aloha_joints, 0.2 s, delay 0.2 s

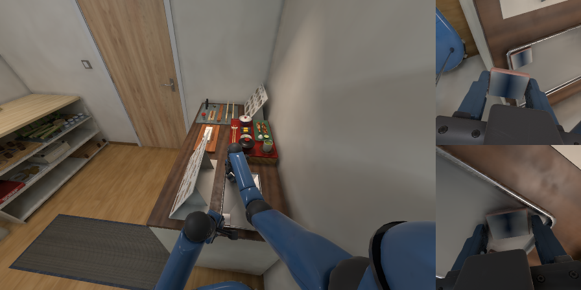R joints -3 37 66 0 -103 -113, 643 -184 840, 0 -1 -100, 90 44 0, 65. L joints -45 -1 136 0 -111 97, 344 -48 932, 29 -29 -91, 72 -56 41, 53. Torso joints 634. Base. Head -9 41. Camera 114 -13 1569, 75 -12 -65, -15 -99 0
[-0.784, -0.013, 2.377, -0.001, -1.942, 1.685, 0.57, -0.058, 0.640, 1.154, -0.006, -1.794, -1.971, 0.69, 0.634, 0.000, 0.000, 0.000, -0.155, 0.711]

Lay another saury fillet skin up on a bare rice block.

[-0.784, -0.013, 2.377, -0.001, -1.942, 1.685, 0.56, -0.057, 0.642, 1.150, -0.006, -1.792, -1.971, 0.56, 0.634, 0.000, 0.000, 0.000, -0.155, 0.711]
